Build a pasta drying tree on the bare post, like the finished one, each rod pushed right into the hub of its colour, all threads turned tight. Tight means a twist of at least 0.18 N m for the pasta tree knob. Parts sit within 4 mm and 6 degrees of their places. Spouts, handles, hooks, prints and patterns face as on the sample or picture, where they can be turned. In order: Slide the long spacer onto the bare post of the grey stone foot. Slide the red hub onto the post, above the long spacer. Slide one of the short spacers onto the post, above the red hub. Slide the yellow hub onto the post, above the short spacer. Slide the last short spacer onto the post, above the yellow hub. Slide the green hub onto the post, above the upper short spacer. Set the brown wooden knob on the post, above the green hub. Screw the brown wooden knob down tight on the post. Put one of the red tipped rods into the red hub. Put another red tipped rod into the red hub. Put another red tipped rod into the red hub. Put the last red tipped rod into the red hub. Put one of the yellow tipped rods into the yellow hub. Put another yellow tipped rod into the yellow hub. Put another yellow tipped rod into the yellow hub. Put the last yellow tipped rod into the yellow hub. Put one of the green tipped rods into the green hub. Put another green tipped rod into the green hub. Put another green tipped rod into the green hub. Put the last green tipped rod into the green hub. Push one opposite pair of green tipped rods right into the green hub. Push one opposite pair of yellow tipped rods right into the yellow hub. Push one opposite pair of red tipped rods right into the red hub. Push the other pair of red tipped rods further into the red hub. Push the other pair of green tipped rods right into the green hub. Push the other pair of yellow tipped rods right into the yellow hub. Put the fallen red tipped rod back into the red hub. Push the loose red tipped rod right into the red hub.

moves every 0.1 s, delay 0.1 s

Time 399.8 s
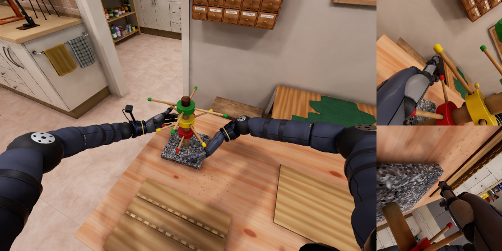C546 R501633352404507528480553418000t556604575i521606624m504607626r487607621l468603603e601578310 L489626374596504473473483405000t556396575i521395625m504394626r488393622l468398604e416576304 E490547

R503500501500491499500
R503500502500491499500e489495509
R503499502499491499500
R502499502499491499500
R502500501500491499500
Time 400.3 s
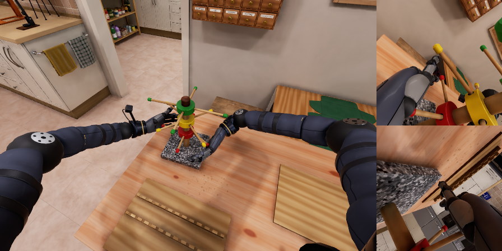C546 R503632352401508510496552415000t556604575i521606624m504607626r487607621l468603603e596576314 L489626374596504473473483405000t556396575i521395625m504394626r488393622l468398604e416576304 E490547

R503500501500491499500
R503500500499492499500
R504500499
R506500497500498500500
R509500495
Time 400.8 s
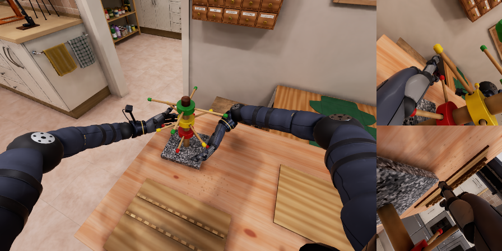C546 R505632351401510496509551415000t556604575i521606624m504607626r487607621l468603603e591576317 L489626374596504473473483405000t556396575i521395625m504394626r488393622l468398604e416576304 E490547

R509500495
R505500497
hold
hold
R505501498500504500500 L495501502499497500500
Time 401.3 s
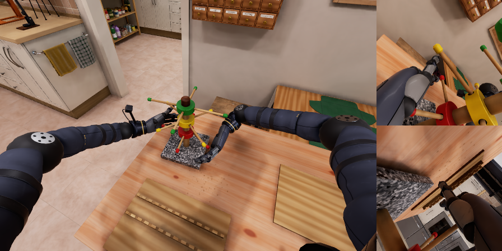C546 R508632350401510495510552415000t556604575i521606624m504607626r487607621l468603603e593576316 L489626374596504473473483405000t556396575i521395625m504394626r488393622l468398604e416576304 E490547

R511502496500508499500 L491503504499494499500
R514503498499512499500 L490502502500492499500
R512503502498516499500 L490501499500490500500
R506503507497516499500 L491500499500489501500
R500502511497514499500 L494500498500490501500
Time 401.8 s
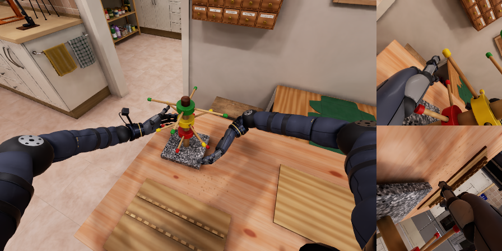C546 R513634350401511512495550414000t556604575i521606624m504607626r487607621l468603603e602575310 L485627375599503484485482403000t556396575i521395625m504394626r488393622l468398604e410576301 E490547

R497501510498510499500 L499500497500494500500
R496501505 L503500497500497500500
R497500502
hold
R500500500
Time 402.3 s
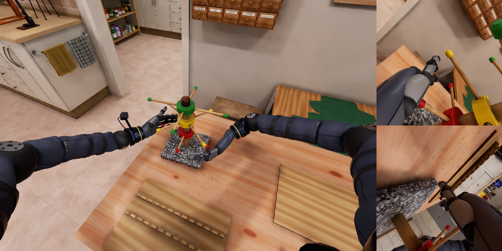C546 R512635354404513526483548414000t556604575i521606624m504607626r487607621l468603603e604576309 L484627375600503495495482402000t556396575i521395625m504394626r488393622l468398604e404577298 E490547

hold
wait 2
L503499499
L505499499
L507500498
L508500497
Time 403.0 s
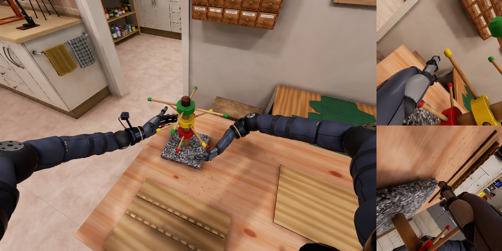C546 R512635355404513526483548414000t556604575i521606624m504607626r487607621l468603603e604576309 L485627375600503495495482402000t556396575i521395625m504394626r488393622l468398604e404577298 E490547

L509500497
L509499497
L509499497
L508500498
L506500498
